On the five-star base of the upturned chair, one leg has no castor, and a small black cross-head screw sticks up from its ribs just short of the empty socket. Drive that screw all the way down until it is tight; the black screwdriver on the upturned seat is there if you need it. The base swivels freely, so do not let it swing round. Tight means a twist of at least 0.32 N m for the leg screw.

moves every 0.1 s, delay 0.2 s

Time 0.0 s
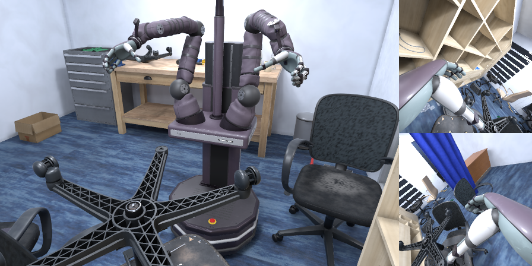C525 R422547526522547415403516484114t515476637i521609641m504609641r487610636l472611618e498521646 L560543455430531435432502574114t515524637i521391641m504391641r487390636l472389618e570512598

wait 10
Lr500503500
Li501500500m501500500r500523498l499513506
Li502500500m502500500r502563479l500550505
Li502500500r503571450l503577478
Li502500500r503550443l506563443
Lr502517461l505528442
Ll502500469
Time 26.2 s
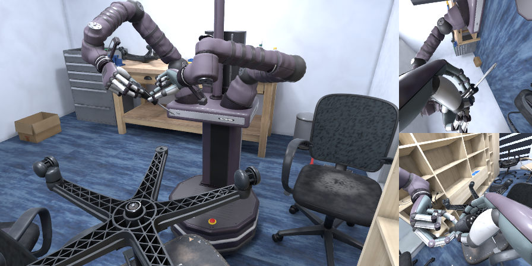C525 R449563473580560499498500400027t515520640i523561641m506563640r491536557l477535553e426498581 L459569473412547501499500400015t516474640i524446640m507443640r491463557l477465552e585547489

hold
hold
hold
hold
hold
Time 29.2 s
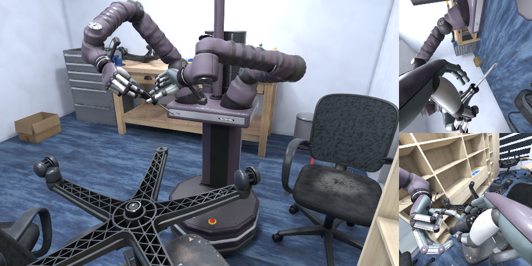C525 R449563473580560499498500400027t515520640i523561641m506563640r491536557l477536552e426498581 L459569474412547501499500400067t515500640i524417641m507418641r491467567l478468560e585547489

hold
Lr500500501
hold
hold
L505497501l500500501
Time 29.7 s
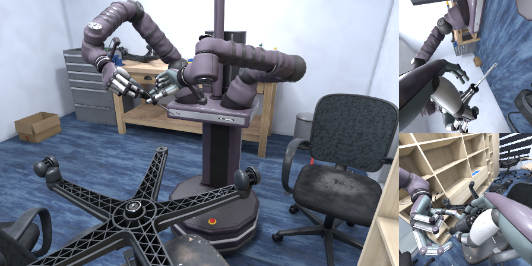C525 R449563473580560499498500400027t515520640i523561641m506563640r491536557l477536552e426498581 L459569474412547501499500400068t515500639i524417641m507417640r491468570l478468562e585547489

L511494501
R500498501499498502500 L522489499501499500500
R500497501498496506500 L532487496502498500500
R500495500495491513500 L531499485507491499500
R500493500493486521500 L524518472514484497500
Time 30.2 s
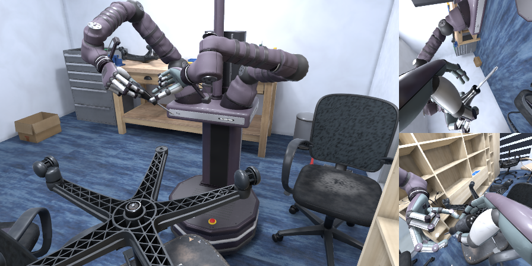C525 R449563473578563500501499400027t515520640i523561641m506563640r491536557l477536552e427498580 L466566472412547500500502400068t515500639i524417641m507417640r491468570l478468563e590546491

R500491500491482526500 L514535460520477496500
R500490500490480530500 L508545453523473496500
R500491500490479531500 L505549450524471496500
R500490501489479532500 L504550450525470496500
R500491501489479532500 L503550451525470496500
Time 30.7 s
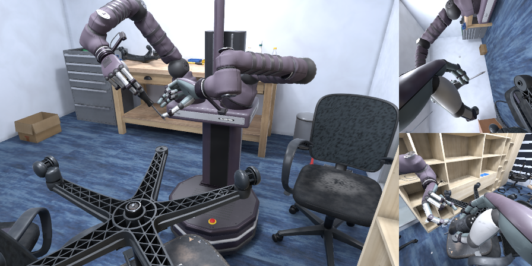C525 R447561473547588507529492405027t515520640i523561641m506563640r491536557l477536552e431495579 L471581454417554486534529410068t515500639i524417641m507417640r491468570l478468563e597551492

R500492502489478531500 L502550454525470496500
R502493500490477529500 L498549465525468496500
R506495498491475525500 L493549479526467496500
R513499492493471518500 L488548492527466495500
R520503486495467510500 L486548498527466495500
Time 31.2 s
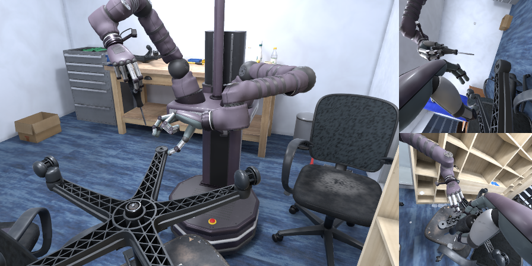C525 R445559472509600503557497418027t515520640i523561641m506563640r491536557l477536552e437492580 L471601439428565475566551444068t515500639i524417641m507417640r491468570l478468563e597557491

R525505480498463504500 L482546498523472496500
R527507477499461501500 L479545495516480497500
R528507477500461500500 L479536494509489499500
R529507477500461499500 L483526495
R528507478500462499500 L490514497
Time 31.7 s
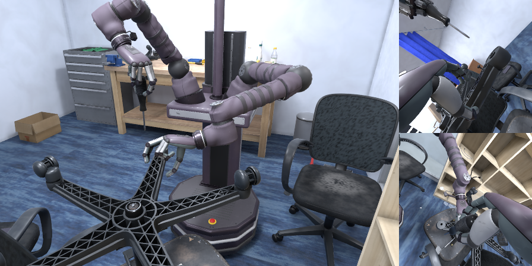C525 R454561464499600500590501457027t515520640i523561641m506563640r491536557l477536552e436501563 L464621436442577473581557488068t515500639i524417641m507417640r491468570l478468563e590558489

R527508479500463500500
R521516484500471500500
R514524491500481500500
R506526497
R502522500
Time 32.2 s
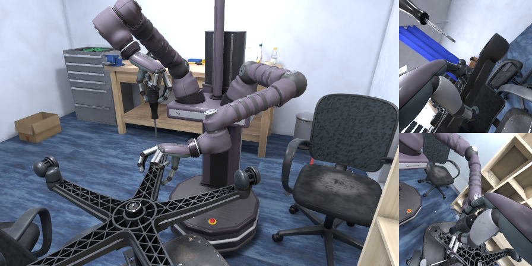C525 R465568456500600500600500504027t515520640i523561641m506563640r491536557l477536552e442516543 L462625435442577473581557489068t515500639i524417641m507417640r491468570l478468563e588561488

R501513501 L499498501
hold
R500501501
hold
hold
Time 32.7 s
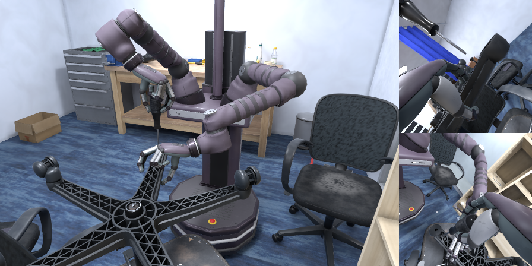C525 R465573455500600500600500505027t515520640i523561641m506563640r491536557l477536552e442518542 L462624435442577473581557489068t515500639i524417641m507417640r491468570l478468563e587561488

R500499502
hold
L500499502
hold
hold
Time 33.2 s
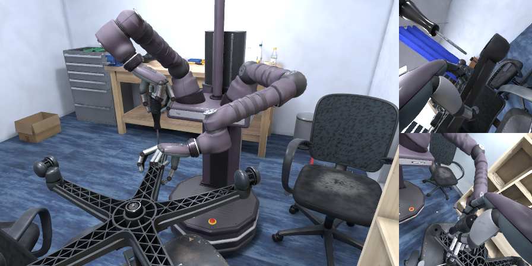C525 R465573455500600500600500505027t515520640i523561641m506563640r491536557l477536552e441518542 L462624435442577473581557489068t515500639i524417641m507417640r491468570l478468563e587561488

hold
hold
Lt500497500i500505500m500505500
hold
Lt500496500i500505500m500505500
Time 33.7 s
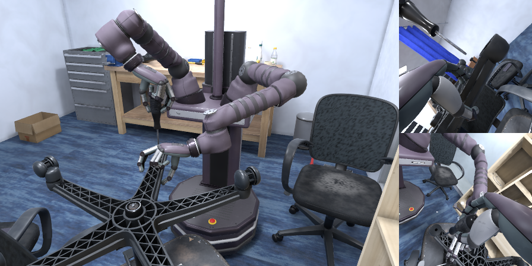C525 R465573455500600500600500505027t515520640i523561641m506563640r491536557l477536552e441518542 L462624435442577473581557489067t515499639i524417641m507417640r491468570l478468563e587561488

Lt500497500i500505500m500505500
Lt500497500i500505500m500505500
Lt500497500i500505500m500505500
Lt500497500i500505500m500505500
Lt500501500i500505500m500505500
